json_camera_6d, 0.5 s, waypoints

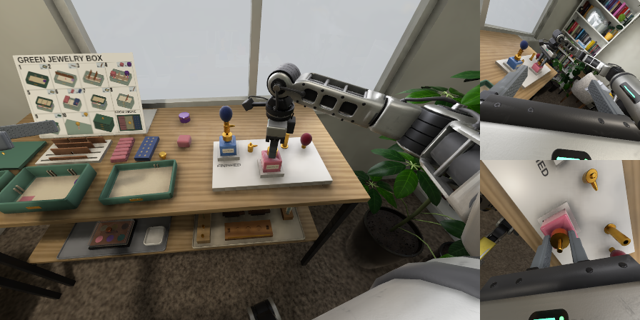R 99 -31 570, 1 70 72, 20 -70 68, 31. L -308 -38 272, 92 -23 33, 39 30 -87, 110. Camera 1254, 0 -69 -72
{"right": {"position": [0.099, -0.031, 0.570], "rotation": [-0.980, -0.138, 0.144, 0.199, -0.703, 0.682], "gripper": 0.031}, "left": {"position": [-0.308, -0.038, 0.272], "rotation": [-0.105, -0.926, -0.362, 0.385, 0.297, -0.874], "gripper": 0.110}}

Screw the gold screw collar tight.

{"right": {"position": [0.099, -0.030, 0.570], "rotation": [-0.317, -0.674, 0.667, 0.948, -0.233, 0.215], "gripper": 0.025}, "left": {"position": [-0.308, -0.039, 0.272], "rotation": [-0.106, -0.926, -0.362, 0.387, 0.297, -0.873], "gripper": 0.110}}
